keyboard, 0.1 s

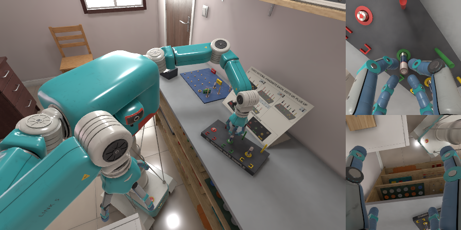R -108 422 161, 0 100 0, 53 0 85, 126, tips 0 -73 123, 72 0 123, 0 72 123, -72 0 123. L 322 634 536, 0 100 0, 71 0 70, 25, tips 0 19 123, 19 0 124, 0 -19 124, -19 0 124. Base. Camera 745, 1 70 72, 100 -2 0

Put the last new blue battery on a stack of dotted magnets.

L> a2 r4 w20
